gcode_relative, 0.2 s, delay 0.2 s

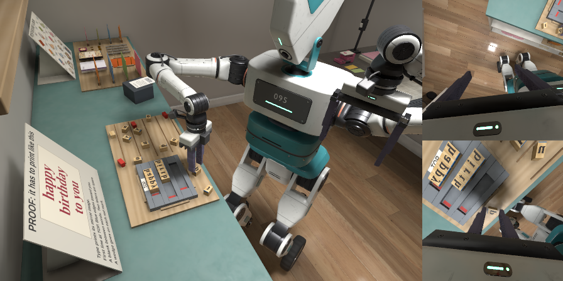R 372 -168 54, 0 0 -100, -99 -15 0, 38. L 280 265 335, 0 0 -100, 0 -100 0, 128. Base. Camera 928 330 779, -61 -48 -63, -64 76 5

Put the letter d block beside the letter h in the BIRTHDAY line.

T1 G91 G1 X0.1 Y0.0 Z-8.4
